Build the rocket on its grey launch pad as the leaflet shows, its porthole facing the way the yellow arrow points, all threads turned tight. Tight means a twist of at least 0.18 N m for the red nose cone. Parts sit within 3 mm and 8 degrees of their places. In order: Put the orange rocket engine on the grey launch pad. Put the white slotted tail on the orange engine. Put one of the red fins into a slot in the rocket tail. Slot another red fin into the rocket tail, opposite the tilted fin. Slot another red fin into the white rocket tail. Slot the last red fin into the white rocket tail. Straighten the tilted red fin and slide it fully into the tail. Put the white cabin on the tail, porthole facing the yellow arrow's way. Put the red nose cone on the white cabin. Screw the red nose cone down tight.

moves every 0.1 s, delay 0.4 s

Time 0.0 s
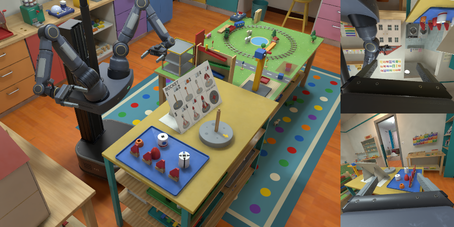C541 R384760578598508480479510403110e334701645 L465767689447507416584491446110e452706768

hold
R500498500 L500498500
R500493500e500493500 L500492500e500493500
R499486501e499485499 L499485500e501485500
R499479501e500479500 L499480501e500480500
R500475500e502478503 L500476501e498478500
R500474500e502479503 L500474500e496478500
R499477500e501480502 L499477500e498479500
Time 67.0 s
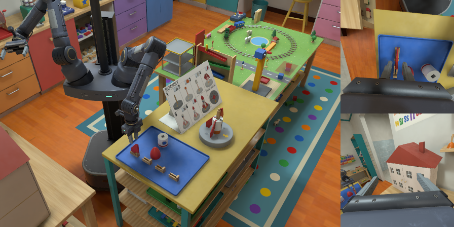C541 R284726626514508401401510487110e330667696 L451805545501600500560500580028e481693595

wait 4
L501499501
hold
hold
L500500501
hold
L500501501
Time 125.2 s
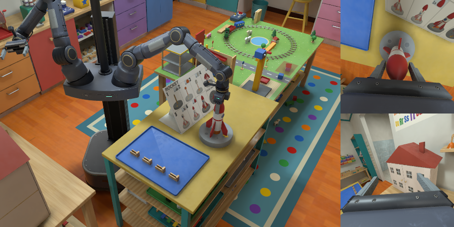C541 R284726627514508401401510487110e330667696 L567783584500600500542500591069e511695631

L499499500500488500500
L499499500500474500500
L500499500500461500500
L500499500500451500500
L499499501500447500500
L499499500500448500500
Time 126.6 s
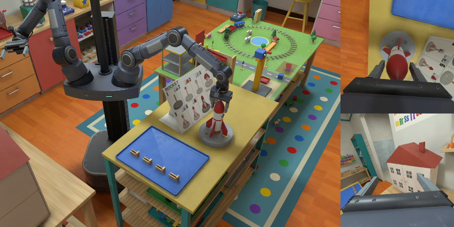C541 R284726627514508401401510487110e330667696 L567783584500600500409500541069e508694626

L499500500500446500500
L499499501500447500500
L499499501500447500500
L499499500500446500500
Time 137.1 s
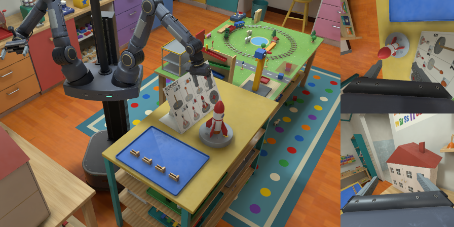C541 R284726627514508401401510487110e330667696 L545754597527595485427531561084e476663651

hold
hold
hold
hold
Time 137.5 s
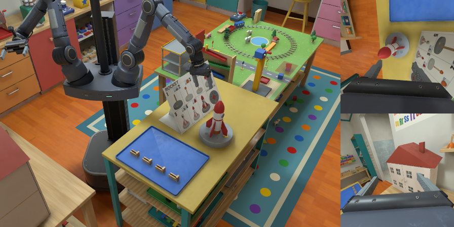C541 R284726627514508401401510487110e330667696 L545754597527595485427531561084e476663651

hold
hold
hold
hold
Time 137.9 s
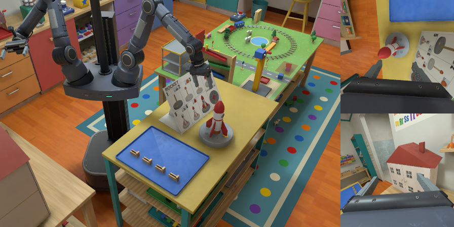C541 R284726627514508401401510487110e330667696 L545754597527595485427531561084e476663651

done
